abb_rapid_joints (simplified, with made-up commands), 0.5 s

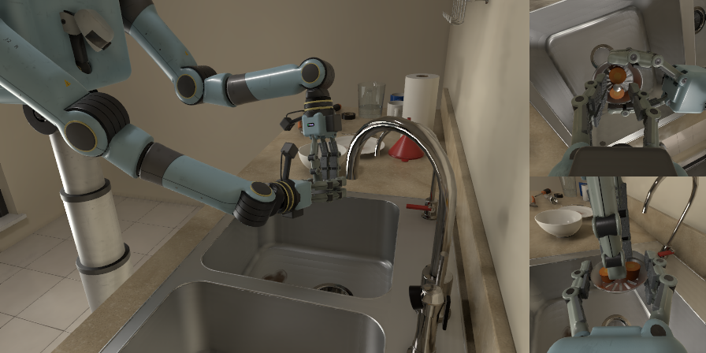R joints 38 -12 27 84 -53 60, 611 100 297, 39 90 -19, 92 -37 14, 72. L joints 39 -9 62 9 -91 -15, 606 96 313, 14 -28 -95, -38 -90 21, 33. Torso joints 666. Camera 780 -700 675, -34 85 -40, 94 35 -6
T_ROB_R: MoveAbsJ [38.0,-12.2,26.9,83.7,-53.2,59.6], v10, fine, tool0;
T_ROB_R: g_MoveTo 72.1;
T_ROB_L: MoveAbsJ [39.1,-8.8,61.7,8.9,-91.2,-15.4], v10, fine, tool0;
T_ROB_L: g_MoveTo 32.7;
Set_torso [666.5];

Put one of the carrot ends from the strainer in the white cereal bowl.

T_ROB_R: g_MoveTo 52.1;
T_ROB_L: MoveAbsJ [33.1,-9.1,71.2,9.6,-85.3,-15.7], v80, fine, tool0;
